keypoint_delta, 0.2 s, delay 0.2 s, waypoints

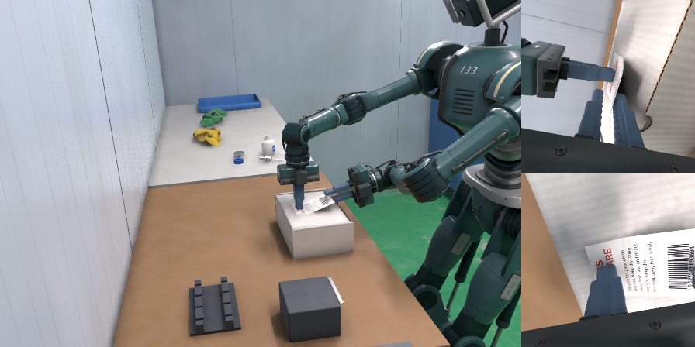R 74 586 1326, 0 100 -2, 99 0 17, 0. L 162 570 1338, -96 21 -16, 21 98 2, 14. Base. Camera 687, -2 34 94, 100 6 0

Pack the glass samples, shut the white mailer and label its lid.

R500502501495500498504500499 L544478499507538501491460499 B500500500
